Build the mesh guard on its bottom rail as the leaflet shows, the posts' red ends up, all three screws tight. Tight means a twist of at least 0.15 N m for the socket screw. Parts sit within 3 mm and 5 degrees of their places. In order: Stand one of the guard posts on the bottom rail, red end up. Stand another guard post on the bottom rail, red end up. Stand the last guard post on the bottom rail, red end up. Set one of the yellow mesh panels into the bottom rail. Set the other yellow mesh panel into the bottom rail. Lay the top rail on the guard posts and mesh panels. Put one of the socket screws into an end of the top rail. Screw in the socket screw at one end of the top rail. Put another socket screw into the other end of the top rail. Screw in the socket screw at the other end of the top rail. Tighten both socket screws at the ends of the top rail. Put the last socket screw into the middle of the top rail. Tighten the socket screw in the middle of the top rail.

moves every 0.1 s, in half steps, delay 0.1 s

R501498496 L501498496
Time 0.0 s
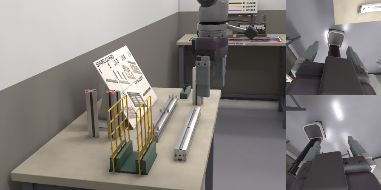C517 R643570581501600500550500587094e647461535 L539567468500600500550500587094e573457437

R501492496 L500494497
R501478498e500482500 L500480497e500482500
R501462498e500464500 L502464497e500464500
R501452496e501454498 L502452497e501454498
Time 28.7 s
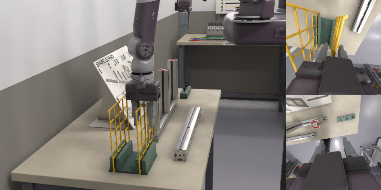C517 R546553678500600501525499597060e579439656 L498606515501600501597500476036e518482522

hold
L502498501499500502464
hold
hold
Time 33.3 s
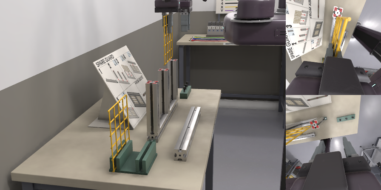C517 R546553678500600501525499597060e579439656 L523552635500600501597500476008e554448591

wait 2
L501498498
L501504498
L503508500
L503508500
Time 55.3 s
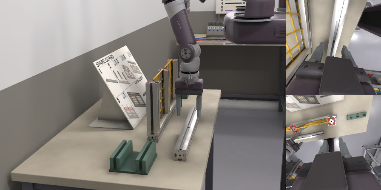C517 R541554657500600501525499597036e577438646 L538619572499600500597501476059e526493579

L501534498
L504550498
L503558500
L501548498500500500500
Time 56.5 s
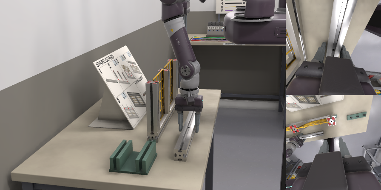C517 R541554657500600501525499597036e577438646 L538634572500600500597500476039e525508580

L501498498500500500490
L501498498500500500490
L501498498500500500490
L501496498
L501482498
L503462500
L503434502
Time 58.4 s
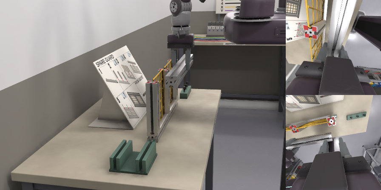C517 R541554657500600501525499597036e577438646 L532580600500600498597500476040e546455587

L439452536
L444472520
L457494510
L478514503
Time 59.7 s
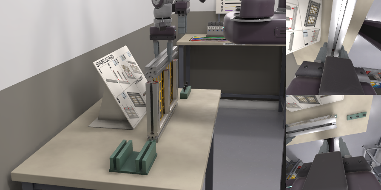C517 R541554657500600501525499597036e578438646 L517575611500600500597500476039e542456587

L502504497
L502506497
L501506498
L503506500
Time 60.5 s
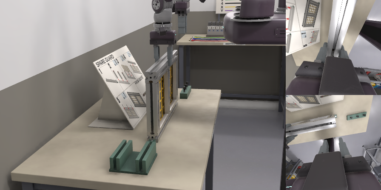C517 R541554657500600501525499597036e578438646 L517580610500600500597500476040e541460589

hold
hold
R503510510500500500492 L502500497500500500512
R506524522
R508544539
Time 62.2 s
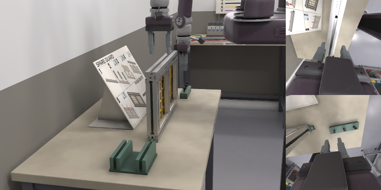C517 R546605694501600499525501597028e558480682 L513564587500600500597500476052e543445570

R502542501 L486488391
R501518498 L485490392
L483490391
L483490391
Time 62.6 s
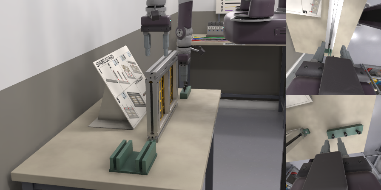C517 R546616695500600500525500597028e556490685 L509562564500600501597500476052e542443556

R501498498e491498505 L483490391e498500470
L484488394e503504447
L484488394e500506447
L484488394e496506449
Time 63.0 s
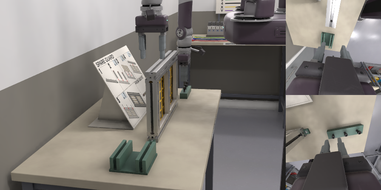C517 R546616695500600500525500597028e555490685 L505560541500600501597500476052e542442544

L485488395e494508450
L486490401e494510452
L487492409e493512457
L490494431e494512468
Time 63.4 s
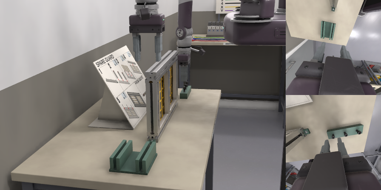C517 R546616694500600500525500597028e556490685 L502557519500600501597500476052e542444533

L494498455e494510478
L500500477e496506489
Le497502498
hold
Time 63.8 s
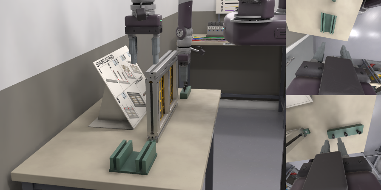C517 R546616694500600500525500597028e556490685 L500557509500600500597500476052e541446527

hold
R502510501
R502522501 L501498498
R502532501
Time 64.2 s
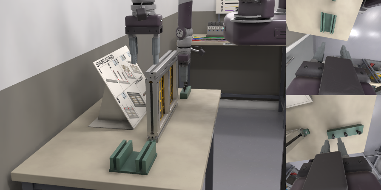C517 R546617695500600500525500597028e555491686 L500557509500600499597500476052e541446527

R502538501
R501532498
R501522498
R502510501
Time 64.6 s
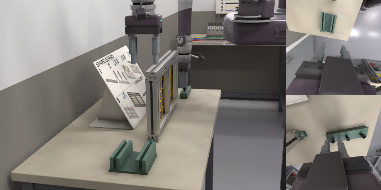C517 R546624695500600500525500597028e555498686 L500557509500600499597500476052e541446527

hold
hold
R501498498
hold
hold
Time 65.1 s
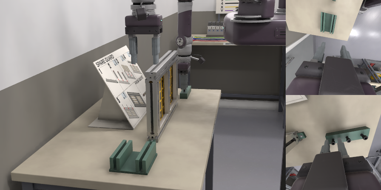C517 R546626695500600500525500597028e554500686 L500557509500600499597500476052e541446527

hold
R501498498
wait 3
R502498501500500500472
hold
hold
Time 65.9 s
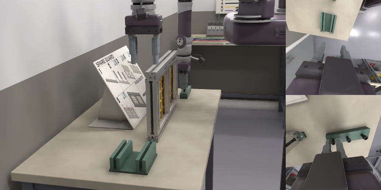C517 R546626695500600500524500597012e554500686 L500557509500600499597500476052e541446527

hold
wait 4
R501490498
R501474498
R503450500
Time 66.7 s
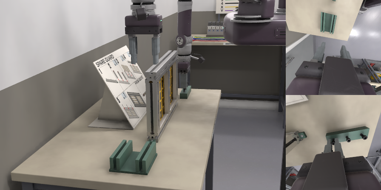C517 R546624695500600500525500597012e554499686 L500557509500600499597500476052e541446527

R503426500
R502408497
R503398492
R503396482
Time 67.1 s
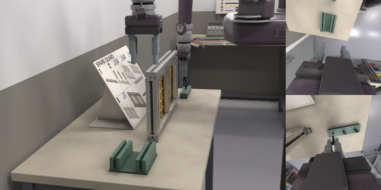C517 R546607694500600501525499597012e556485684 L500557509500600499597500476052e541446527

R502398471
R504404455
R505414438
R504428422
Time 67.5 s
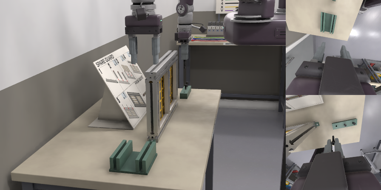C517 R546586687500600501525499597012e561464675 L500557509500600499597500476052e541446527

R506442411
R506456401
R507470396
R505478395
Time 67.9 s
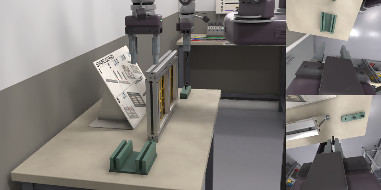C517 R547574667500600502525498597012e565451659 L500557508500600499597500476052e541446527

R505480392
R502480393
R498478395
R491478394
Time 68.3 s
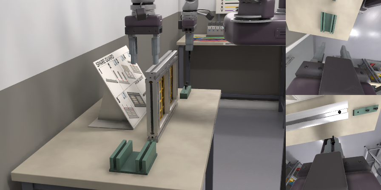C517 R546570644500600502525498597012e567447643 L500557508500600499597500476052e541446527

R485480395
R478480394
R471478397
R466478400
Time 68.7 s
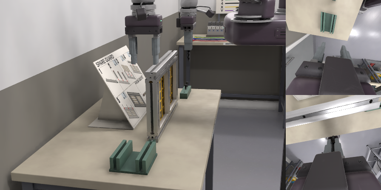C517 R542566622500600502525498597012e569444629 L500557508500600499597500476052e541446527

R461478404
R454480406
R449480410
R443480413
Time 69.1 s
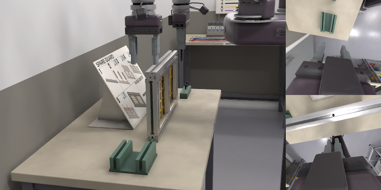C517 R532561601500600502525498597012e567446619 L500557508500600499597500476052e541446527

R439480415
R438478414
R438478417499500502500
R440480418
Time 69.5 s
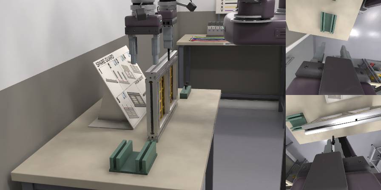C517 R518557582500600502525498597012e562451610 L500557508500600499597500476052e541446527

R441482419
R448490430
R459502448
R474518468
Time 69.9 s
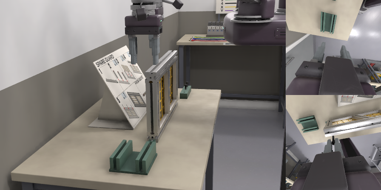C517 R506554566500600502525498597012e555460601 L500557508500600499597500476052e541445528

R491530485
R500526497
hold
R503500502
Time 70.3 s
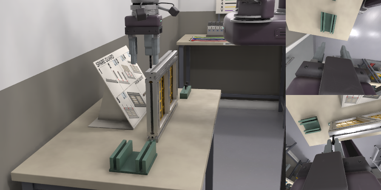C517 R503559563500600501525499597012e552467598 L500557508500600499597500476052e541445528

hold
hold
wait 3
R505498504
hold
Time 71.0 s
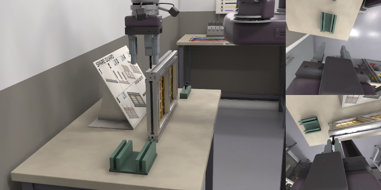C517 R503559563500600501525499597012e552467598 L500557508500600499597500476052e541445528

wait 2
R504500501
R506504502
R508508503
R506508502
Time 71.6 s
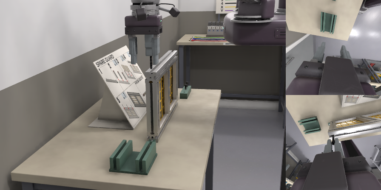C517 R504560563500600501525499597012e552467598 L500557508500600499597500476052e541445528

R504508501
R503510502
R503510502
R503508502
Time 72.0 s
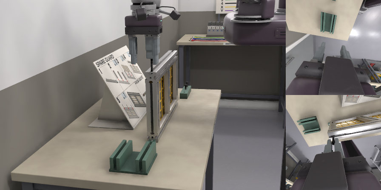C517 R504562563500600501525499597012e552468597 L500557508500600499597500476052e541445528

R503508502
R503510502
R503510502
R503510502
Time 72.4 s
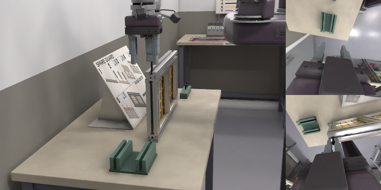C517 R504565563500600501525499597012e551469597 L500557508500600499597500476052e541445528

R502508501
R502508501
R503508500
R504508501
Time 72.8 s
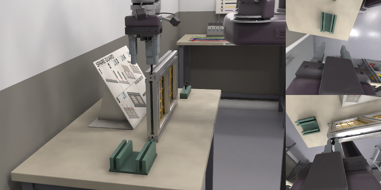C517 R504567564500600501525499597012e551471597 L500557508500600499597500476052e541445528

R503508502
R503510502
R503510502
R503510502
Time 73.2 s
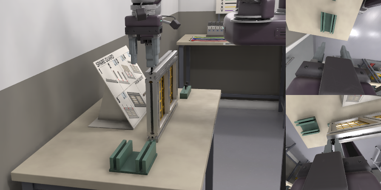C517 R504570563500600501525499597012e550472596 L500557508500600499597500476052e541445528

R503508502
R502504501
R502500501
hold
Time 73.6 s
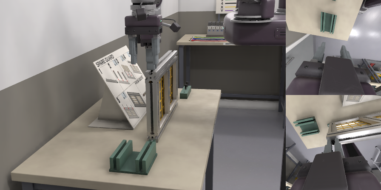C517 R504572563500600501525499597012e550474596 L500557508500600499597500476052e541445528

R503500502
R503500502500500500516 L502498504500500500476
L502498507500488500500
L503498512500474500500
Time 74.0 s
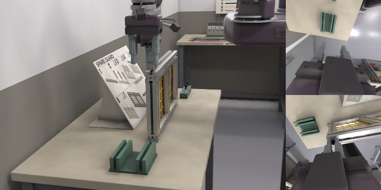C517 R504572563500600501525499597027e550474596 L500557509500600500597500477038e541445528

L504496524500452500500
L507496533500430500500
R503484502 L508496542502416501500
R503468502 L509496545502408501500
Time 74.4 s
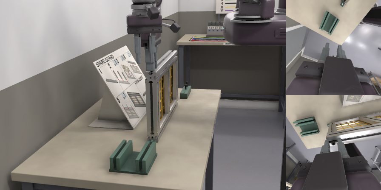C517 R504572564500600501525499597028e550474596 L500557514500600500598500519028e541445530

R510458510 L507496543500406500500
R518458522 L507496543500406500500
R531476544 L509496545500404500500
R545502565 L509496545503406500500
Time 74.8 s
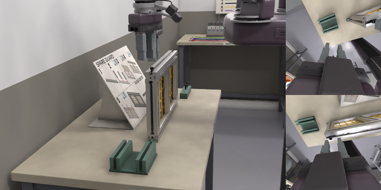C517 R506564567499600501525499597028e552467598 L501556523499600499561501579028e542443535

R554516580500498500500 L506496545502406501500
R560520586 L507496543500406500500
R563522589e513466535 L509496545503404500500e501498511
R561522591501498498500 L507496543502404501500
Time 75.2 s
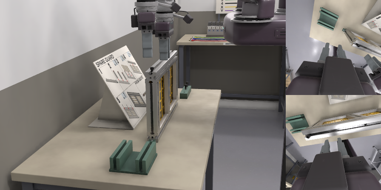C517 R518568584499600500524500597028e557458606 L502556533500600499494501600028e543442540

R561524591 L505496542500404500500
R564524590 L507498543502406501500
R561522591500498500500 L509496545502406501500
R559524591 L509496545503404500500
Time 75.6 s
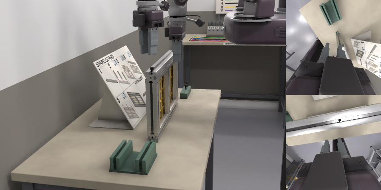C517 R531573603500600500523500597028e559453615 L503556542499600499430500571028e544441544

R555524593503498500500 L507496543502406501500
R551524598 L507496543500406500500
R545524598 L507496543501406498500
R541526600501498498500 L507496543502404501500
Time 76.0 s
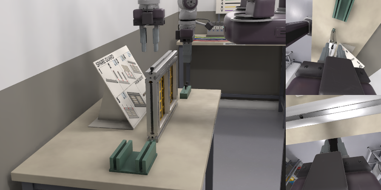C517 R543579624500600500521500598028e559453625 L504555551500600499400500507028e545441549

R534524600 L507498541502410501500
R527522602500498500500 L506498538502418501500
R520520604 L507508531500436500500
R516520606503498500500 L507524521500456500500
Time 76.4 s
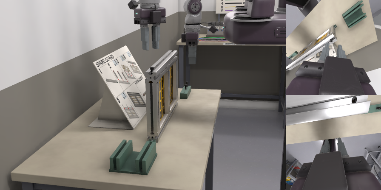C517 R550585645500600499520501598028e556457642 L505555560499600500416499445028e545441553

R510520609 L503534510502478501500
R505520608 L502534501502492501500
R500520608503498500500 L501522498
R497520609
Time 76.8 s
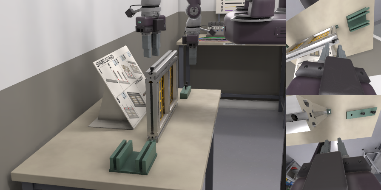C517 R553590668500600499519501598028e559463663 L505562562500600500426500433028e541444555

R497522612
R497520612
R497516592504498501500
R495510565
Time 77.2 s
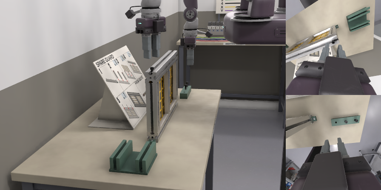C517 R553595691500600499518501598028e558468684 L505563562499600500426500433028e540445555

R495506549
R497506546
R499506547
R498516562
